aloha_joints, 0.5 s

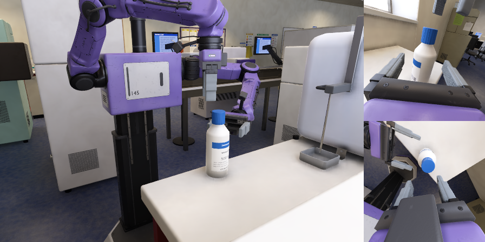R joints 141 -6 44 69 129 94 135, 513 34 246, 1 0 -100, 88 -48 1, 62. L joints 82 69 72 118 61 -25 24, 514 100 127, 50 -86 0, -86 -50 0, 94. Torso joints 748. Camera 1033 -351 367, -83 47 -30, 50 87 -1
[1.430, 1.205, 1.253, 2.062, 1.071, -0.444, 0.425, 1.00, 2.465, -0.113, 0.774, 1.201, 2.255, 1.635, 2.362, 0.66, 0.748]

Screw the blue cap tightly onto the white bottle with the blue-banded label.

[1.503, 1.321, 1.167, 2.110, 0.936, -0.501, 0.576, 1.00, 2.634, 0.065, 0.828, 1.516, 2.252, 1.590, 2.324, 0.66, 0.748]
